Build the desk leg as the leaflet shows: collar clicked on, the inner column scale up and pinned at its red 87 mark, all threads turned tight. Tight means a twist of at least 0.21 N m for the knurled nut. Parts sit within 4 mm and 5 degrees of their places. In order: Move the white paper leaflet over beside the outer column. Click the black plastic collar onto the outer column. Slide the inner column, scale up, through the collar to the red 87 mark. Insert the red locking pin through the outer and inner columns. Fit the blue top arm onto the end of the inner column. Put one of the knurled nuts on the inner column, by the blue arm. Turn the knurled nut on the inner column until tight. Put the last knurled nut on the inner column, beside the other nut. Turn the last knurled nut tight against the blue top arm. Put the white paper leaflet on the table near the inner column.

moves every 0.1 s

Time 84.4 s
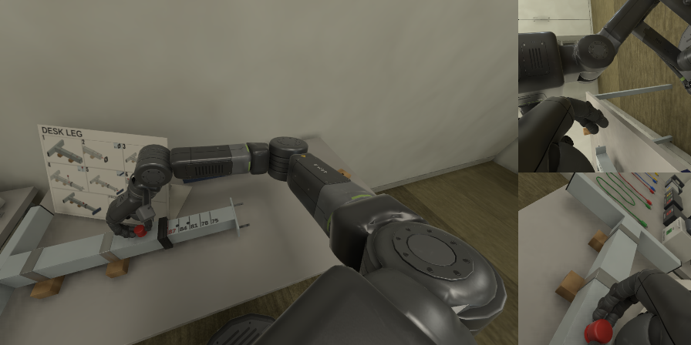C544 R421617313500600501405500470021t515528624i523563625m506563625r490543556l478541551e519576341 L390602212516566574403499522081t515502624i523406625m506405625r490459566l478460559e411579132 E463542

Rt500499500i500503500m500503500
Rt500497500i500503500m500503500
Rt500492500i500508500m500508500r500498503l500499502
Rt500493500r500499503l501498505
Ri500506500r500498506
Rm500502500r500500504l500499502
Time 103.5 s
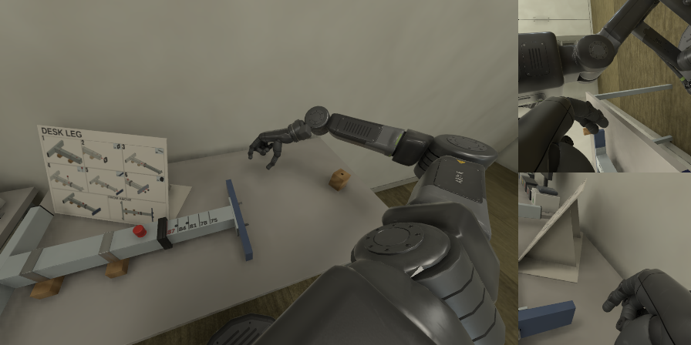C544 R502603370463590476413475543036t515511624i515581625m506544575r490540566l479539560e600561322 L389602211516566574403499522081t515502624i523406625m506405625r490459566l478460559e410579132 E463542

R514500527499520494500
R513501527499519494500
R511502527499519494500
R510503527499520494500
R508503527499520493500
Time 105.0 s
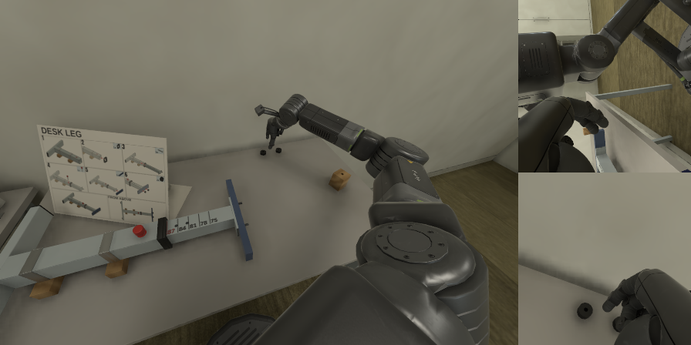C545 R512613413484599500492499600036t515512624i515581625m506544575r490540566l479539560e580572335 L389602211516566574403499522081t515502624i523406625m506405625r490459566l478460559e410579132 E463542

R491517529498520493500
R491520528498520493500
R491523525499519493500
R492526522499518493500
R494526517499516494500
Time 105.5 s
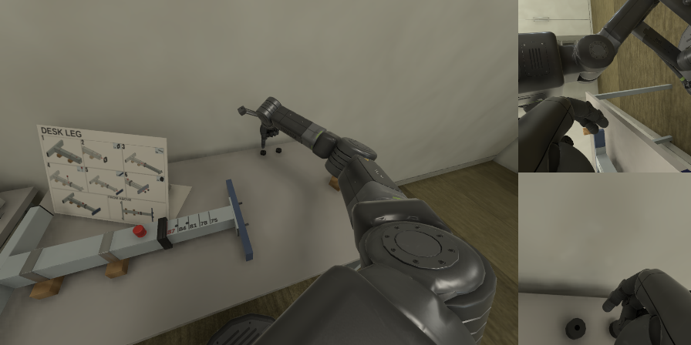C545 R509623426495600500525501597036t515512624i515581625m506544575r490540566l479539560e557578342 L389602211516566574403499522081t515502624i523406625m506405625r490459566l478460559e411579132 E463542

R496522511500512496500
R499516506500508497500
R500509502
hold
hold
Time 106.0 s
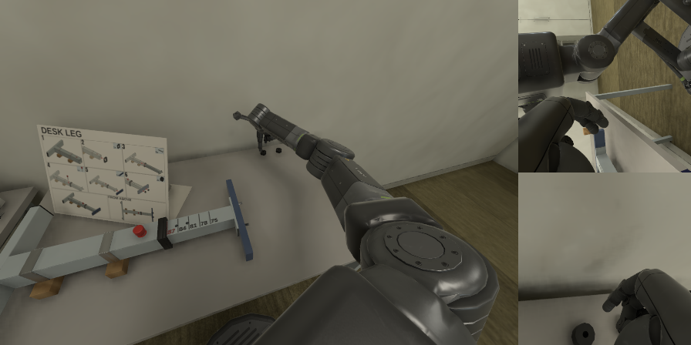C545 R508630429500600500537500593036t515512624i515581625m506544575r490540566l479539560e548579343 L389602211516566574403499522081t515502624i523406625m506405625r490459566l478460559e411579132 E463542

R501508501t500502500i500498500
R502515502500501500500t500505500i500495500
R501521502t500505500i500495500
R501521502t500505500i500496500
R501519501i500496500m500500499
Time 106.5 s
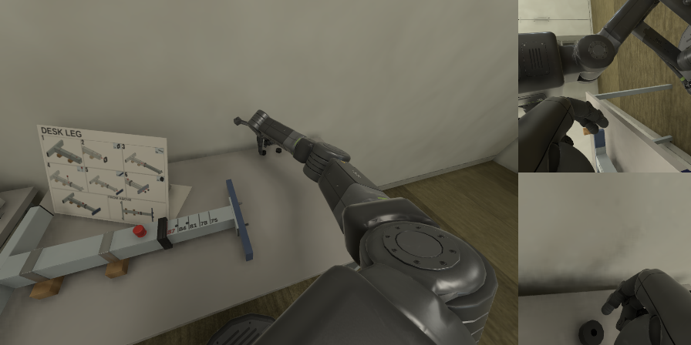C545 R508636430500600500538500593030t515516624i515577625m506544575r490540566l479539560e545582342 L389602211516566574403499522081t515502624i523406625m506405625r490459566l478460559e411579132 E463542

R501515501t501510499i501490499m500500497r500501498l500500498
R501509501t500501500i500498500m500500499r501500500l500499500
Ri500503500m500500501l500500501
R501500500r500500501l500500501
hold
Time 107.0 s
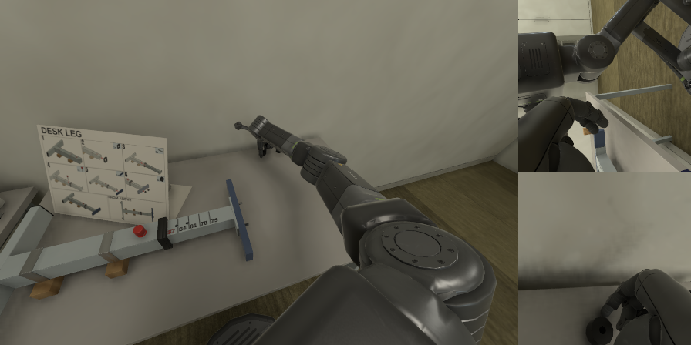C545 R509641430500600500538500593024t515520624i515574625m506543574r490540566l479539560e544583342 L389602211516566574403499522081t515502624i523406625m506405625r490459566l478460559e411579132 E463542

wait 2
Rt500506500i500496500
hold
Rt500506500i500496500
Rt500504500i500496500
Rt500504500i500496500
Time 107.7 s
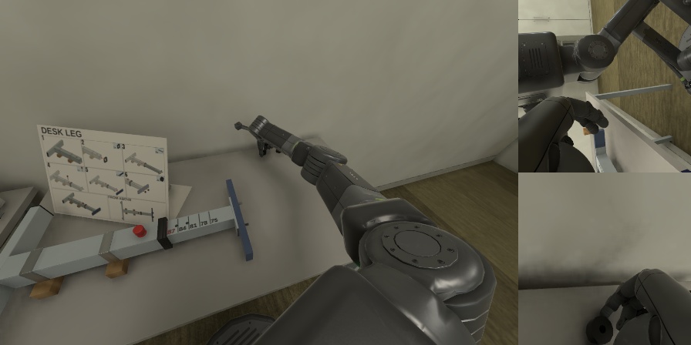C545 R509641430500600500538500593017t515525624i515571625m506543574r490540566l478539560e544583342 L389602211516566574403499522081t515502624i523406625m506405625r490459566l478460559e411579132 E463542

Rt500504500i500496500
Rt500504500i500495500
Rt500502499i500497499
Rt500507498i500493498m500500498r500500498l501500498
Rt501511497i501489497m500500497r500500497
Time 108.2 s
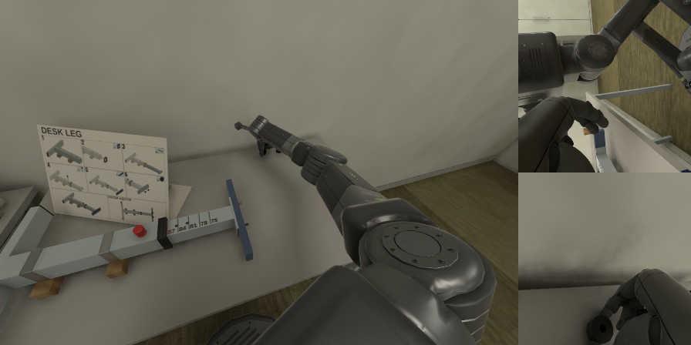C545 R509641430500600500538500593014t515527624i515568625m506543574r490540566l479539559e544583342 L389602211516566574403499522081t515502624i523406625m506405625r490459566l478460559e411579132 E463542

R500494500i501490498m500500497r500500497l501500497
R500483500t501511497i501490498m500500497r500500497
R500472499498501503500m500500497r500500497l501500497
R500467495493502507500m500500497r500500497e510483504
R501470489489504510500m500500497r500500497l500500498
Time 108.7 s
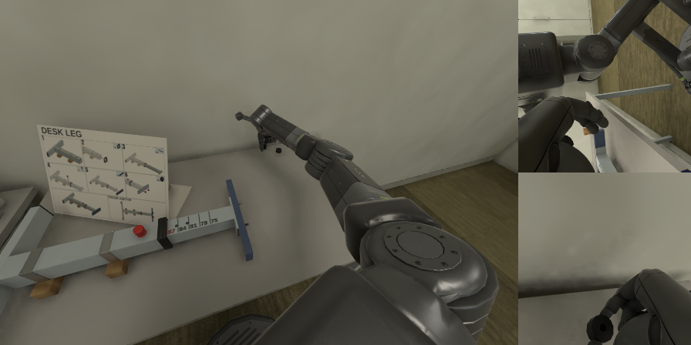C545 R508631429494600494539508592013t515529624i515568625m506544568r490540560l479539555e547580343 L389602211516566574403499522081t515502624i523406625m506405625r490459566l478460559e411579132 E463542

R500479484486505512500i502489498m500500497r500501497l500500498
R499490480485506512500
R498497478484506512500i502489497m500500497r500501498l500501498
R497500477484506512500
R496501476484506512500
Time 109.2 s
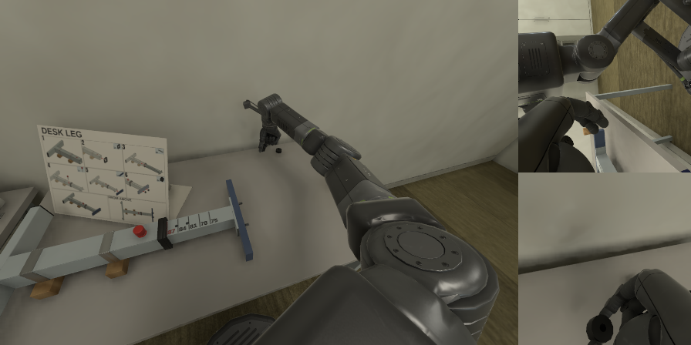C545 R506627417472592471544539581013t515528624i516568625m506544564r490541557l479540552e551578343 L389602211516566574403499522081t515502624i523406625m506405625r490459566l478460559e411579132 E463542

R495501475484507512500m500501499r499501499l500501499
R494501475485508512500
R493499474486508513500
R492498473487508513500m500501499r500502499l500501499
R493497472488508514500
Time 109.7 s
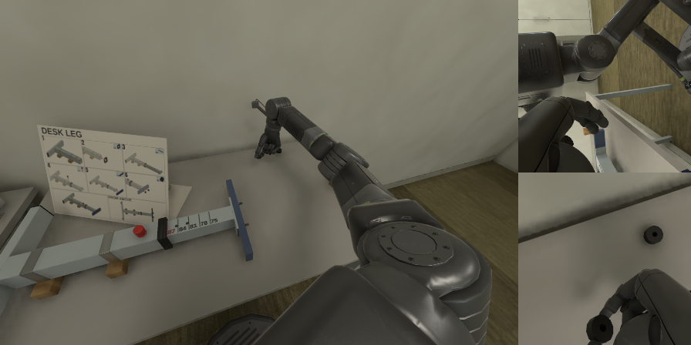C545 R502626405451576458542563565013t515528624i516568625m506545563r490542556l478541551e556581341 L389602211516566574403499522081t515502624i523406625m506405625r490459566l478460559e411579132 E463542

R493497470488508514500
R494497467489509515500
R495497465491509516500
R498499462492509517500e543512477
R501500458493508518500
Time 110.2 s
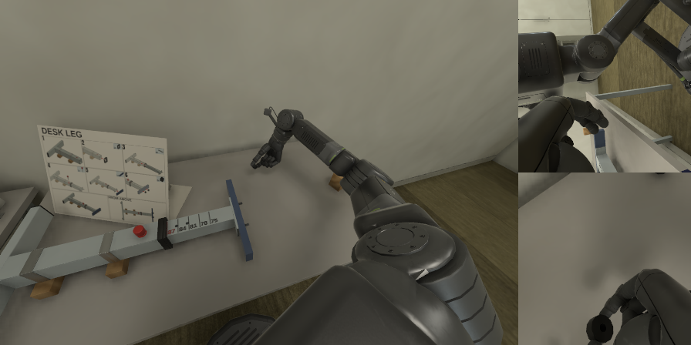C544 R498625386425550457530584545014t515528624i516568625m506545562r490543556l478542550e571589333 L389602211516566574403499522081t515502624i523406625m506405625r490459566l478460559e410579132 E463542

R503502455494508518500
R506504451495507519500
R507506450496507519500e553490464
R507507452496506517500
R504510455496505516500
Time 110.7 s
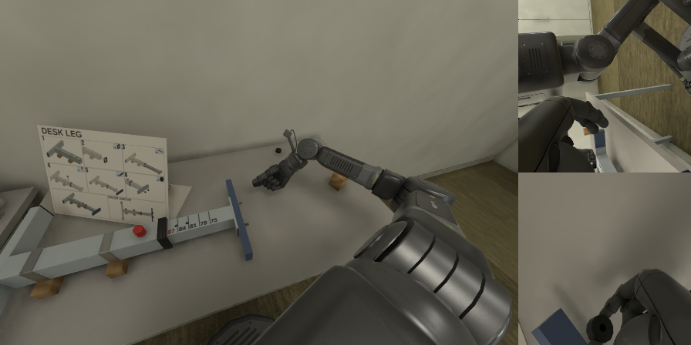C544 R500626363409522464508593536014t515528624i516568625m506545562r490543556l478542550e596587317 L389602211516566574403499522081t515502624i523406625m506405625r490459566l478460559e410579132 E463542

R500513457495505517500
R496515462495505516500
R493513474495504512500
R491510486497502507500
R493506495498500504500
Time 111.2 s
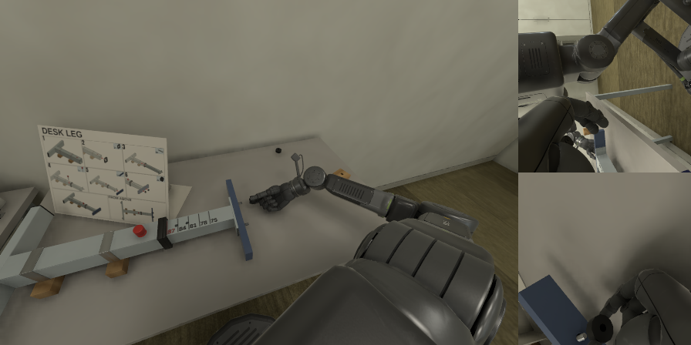C544 R498630349405501469491595531014t515528624i516568625m506545562r490543556l478542550e603593303 L389602212516566574403499522081t515502624i523406625m506405625r490459566l478460559e410579133 E463542

R496503499
R499501500
hold
hold
hold
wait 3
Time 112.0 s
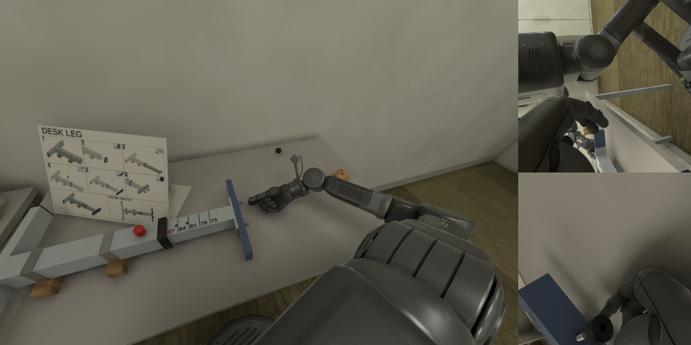C544 R497631348405499469489595530014t515528624i516568625m506545562r490543556l478542550e602594303 L389602212516566574403499522081t515502624i523406625m506405625r490459566l478460559e410579132 E463542

R499500502
hold
hold
hold
R499500500
R497499500500501500500
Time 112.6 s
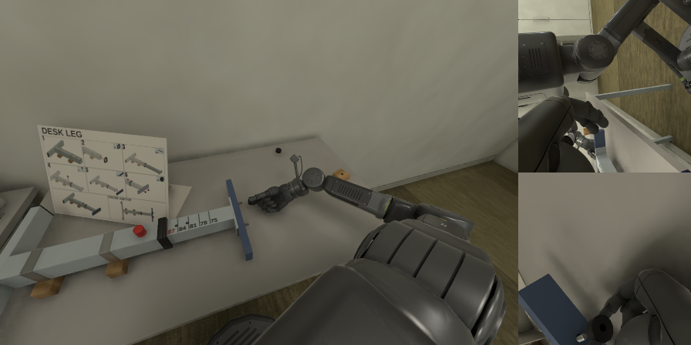C544 R497631349405499469490595530014t515528624i516568625m506545562r490543556l478542550e602594303 L389602212516566574403499522081t515502624i523406625m506405625r490459566l478460559e410579132 E463542

R495499499
R494499499500501499500
R494499498
R494499498
R494499499
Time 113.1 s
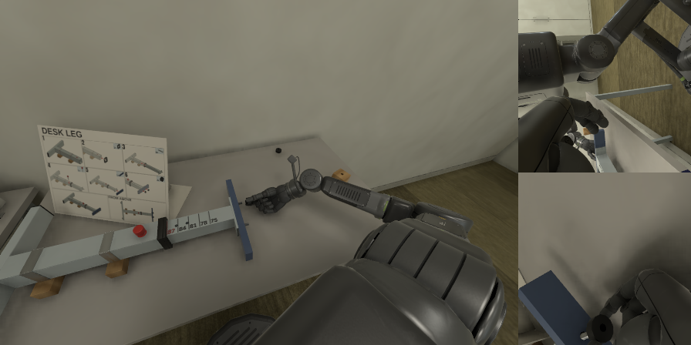C544 R494631347405500470491595530014t515528624i516568625m506545562r490543556l478542550e602594304 L389602212516566574403499522081t515502624i523406625m506405625r490459566l478460559e410579132 E463542

R494499499
R494499499
R494499499
R494499499
R494500499
